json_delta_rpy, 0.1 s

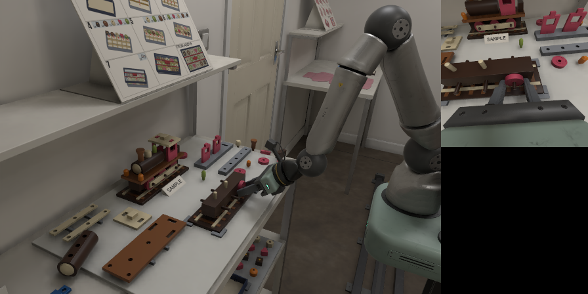R 484 221 45, 79 0 -61, 0 -100 0, 39. Base. Camera 167 1047 591, 40 -81 -43, -89 -46 4

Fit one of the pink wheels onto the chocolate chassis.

{"arm": {"rotation": {"roll": 0.2, "pitch": 0.2, "yaw": 0.0}, "grip": 0.49}}
